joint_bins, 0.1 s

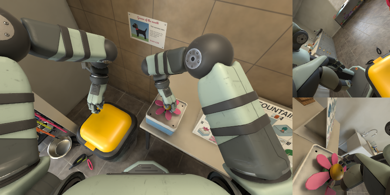R joints 119 -15 27 79 55 -70 133, 432 -106 157, 0 0 -100, -86 -51 0, 51, tips 13 8 105, 20 71 105, 5 71 105, -8 34 55. L joints 131 9 33 99 68 -65 134, 388 200 230, 1 0 -100, 96 -28 1, 34, tips 12 -16 105, 20 -63 105, 6 -63 105, -9 -34 55. Torso joints 782. Base. Head 0 57. Camera 125 1 702, 54 0 -84, 0 -100 0

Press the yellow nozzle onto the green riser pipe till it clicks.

131 128 128 129 129 126 127 161 128 128 128 128 128 128 128 128 128 128 128 128 128 128 128 128 128 128 128 108 128 128 128 128 128 128 128 128 128 128 128 128 128 128 128 128 128 128
